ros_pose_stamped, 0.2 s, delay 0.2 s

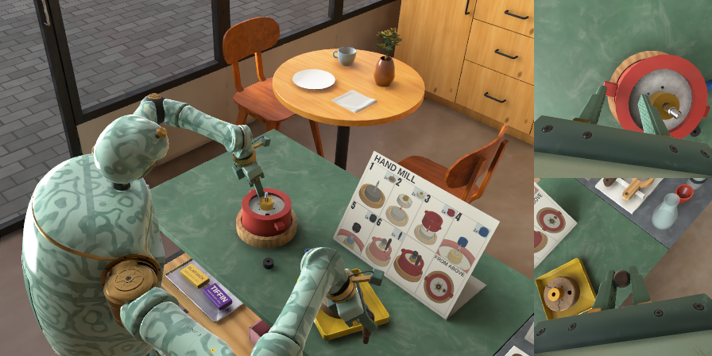R 580 -339 990, 54 -12 -83, -20 -98 1, 21. L 509 330 875, 27 5 -96, 19 -98 0, 50. Base. Camera 115 -1107 2034, 23 77 -60, 96 -29 0
right_pose: {position: {x: 0.5796, y: -0.3388, z: 0.9900}, orientation: {x: 0.953, y: -0.096, z: 0.286, w: 0.033}}
right_gripper: {position: 0.0209}
left_pose: {position: {x: 0.5091, y: 0.3298, z: 0.8754}, orientation: {x: -0.986, y: -0.096, z: -0.137, w: 0.012}}
left_gripper: {position: 0.0502}
base: {forward: 0.0000, left: 0.0000, turn_left: 0.000}

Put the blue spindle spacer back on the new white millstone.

right_pose: {position: {x: 0.5795, y: -0.3390, z: 0.9903}, orientation: {x: 0.953, y: -0.096, z: 0.286, w: 0.033}}
right_gripper: {position: 0.0000}
left_pose: {position: {x: 0.5195, y: 0.3032, z: 0.9468}, orientation: {x: -0.987, y: -0.071, z: -0.147, w: 0.004}}
base: {forward: 0.0000, left: -0.0001, turn_left: 0.000}
